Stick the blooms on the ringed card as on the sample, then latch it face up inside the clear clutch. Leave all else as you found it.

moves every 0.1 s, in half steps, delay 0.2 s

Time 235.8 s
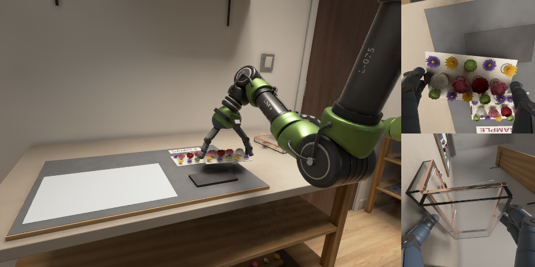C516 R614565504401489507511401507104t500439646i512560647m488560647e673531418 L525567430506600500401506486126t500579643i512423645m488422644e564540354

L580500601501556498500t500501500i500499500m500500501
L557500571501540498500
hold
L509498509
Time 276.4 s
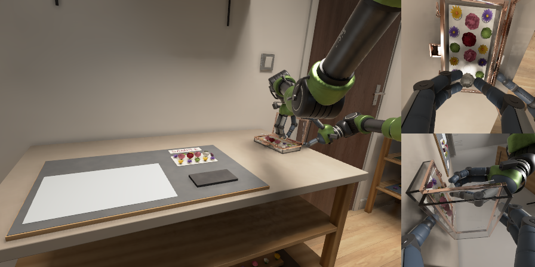C516 R614565504401489507511401507104t500439646i512560647m488560647e673531417 L595568495500600500588499547018t500518645i512483647m488484646e574517400

hold
L495516502
L493532505499500502500
L493544505
L496540503
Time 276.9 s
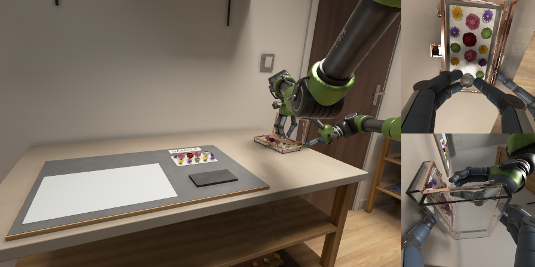C516 R614565504401489507511401507104t500439646i512560647m488560647e673531417 L595568495500600500588499547018t500518645i512483647m488484646e574517400

L498528499
hold
hold
hold
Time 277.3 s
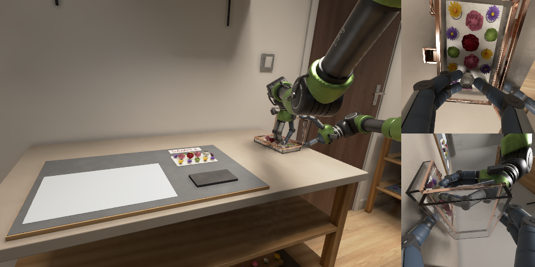C516 R614565504401489507511401507104t500439646i512560647m488560647e673531417 L594575496500600500588500547018t500518645i512483647m488484646e574515402

hold
Lt500499499i500502499m500501500
L499496497t500501500i500501500m500501500
L497482496t500502500i500498500m500498500
L492468494t500503500i500497500m500497500
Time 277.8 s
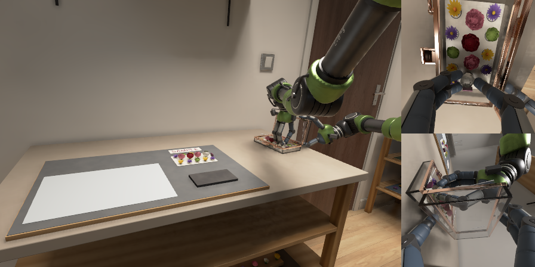C516 R614565504401489507511401507104t500439646i512560647m488560647e673531417 L594576496500600500588500547018t500518645i512483647m488484646e574516401

L476470485t500503500i500496500m500496500
L461482475
L465498477t500502500m500498500
L479506484m500498500
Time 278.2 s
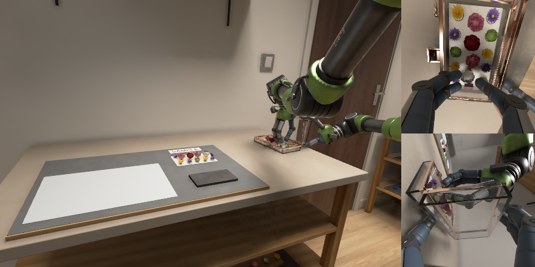C516 R614565504401489507511401507104t500439646i512560647m488560647e673531417 L593572496500600500588500547023t500521645i512480647m488481646e574516401

L492508494
L499508497
L499506497
L499500497
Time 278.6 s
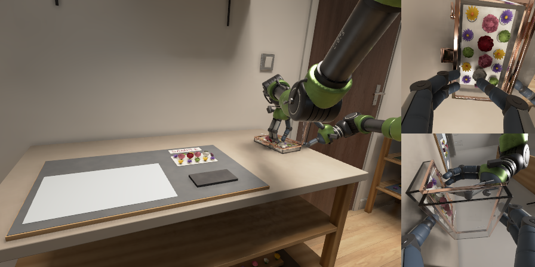C516 R614565504401489507511401507104t500439646i512560647m488560647e673531418 L588572493500600500588500547027t500523645i512478647m488479646e572519398

L499486497
L505470496
L532452490
L558446481
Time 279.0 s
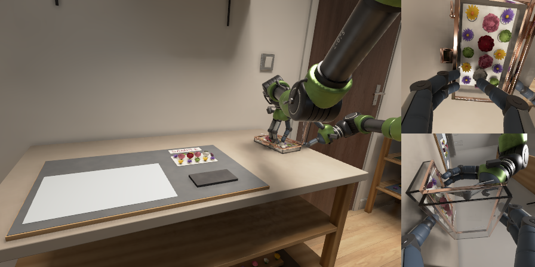C516 R614565504401489507511401507104t500439646i512560647m488560647e673531418 L588573493500600500588500547027t500523645i512478647m488479646e572519398

L555458482
hold
hold
hold
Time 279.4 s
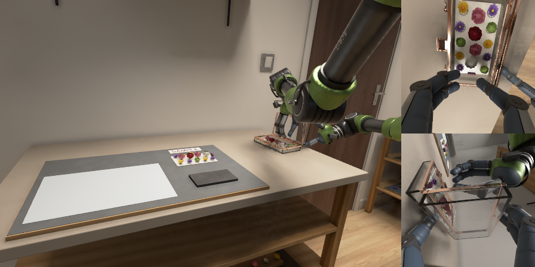C516 R614565504401489507511401507104t500439646i512560647m488560647e673531417 L595565491500600500588500547027t500523645i512478647m488479646e575520397

hold
L491512513
L483528527499500497500
L479540534
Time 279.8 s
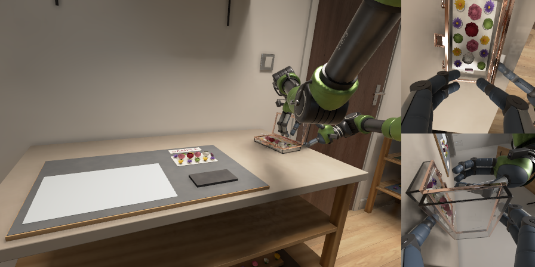C516 R614565504401489507511401507104t500439646i512560647m488560647e673531418 L597564491500600500588500547027t500523645i512478647m488479646e575520397

L480544530
L486544518
L494540508
L497528501
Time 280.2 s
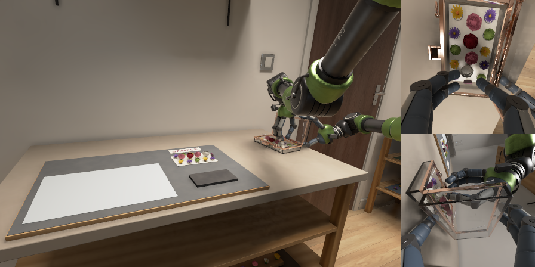C516 R614565504401489507511401507104t500439646i512560647m488560647e673531417 L594571497501600499588500547027t500523645i512478647m488479646e574516401

hold
L499502497
hold
hold
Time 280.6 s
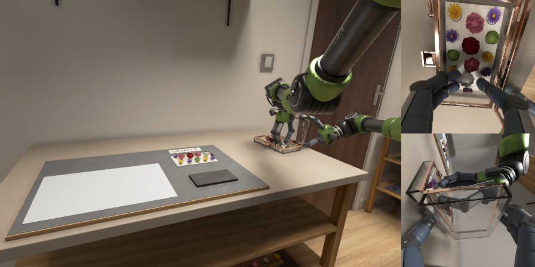C516 R614565504401489507511401507104t500439646i512560647m488560647e673531417 L593575497501600499588500547027t500523645i512478647m488479646e574514403

L497500496502500501500t500495500i500505500m500504500
hold
L497502496i500505500
L499504497t500495500i500505500m500504500
Lt500501500i500502500m500504500
